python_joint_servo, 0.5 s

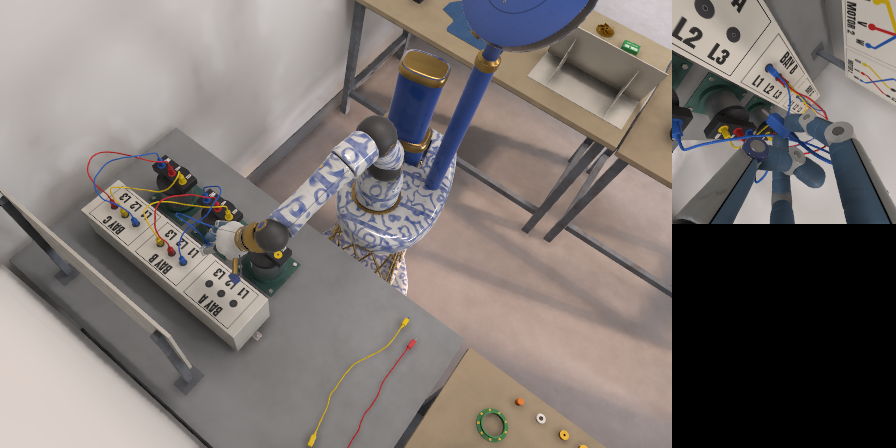R joints -1 23 -21 88 -39 59 87, 530 -295 313, 4 -69 -72, 4 -72 69, 20, tips 0 28 103, 12 2 145, -12 3 144. Torso joints 513. Base. Camera 963 143 1488, -47 -13 -87, -42 91 8
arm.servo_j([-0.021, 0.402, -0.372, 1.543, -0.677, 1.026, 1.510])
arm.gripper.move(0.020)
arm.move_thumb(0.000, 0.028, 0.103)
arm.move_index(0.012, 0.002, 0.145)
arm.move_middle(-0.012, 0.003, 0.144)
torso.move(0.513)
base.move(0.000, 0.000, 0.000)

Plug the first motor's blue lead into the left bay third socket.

arm.servo_j([-0.173, 0.631, -0.492, 1.688, -0.984, 0.767, 1.937])
arm.gripper.move(0.005)
arm.move_index(-0.002, 0.001, 0.139)
arm.move_middle(0.000, 0.002, 0.138)
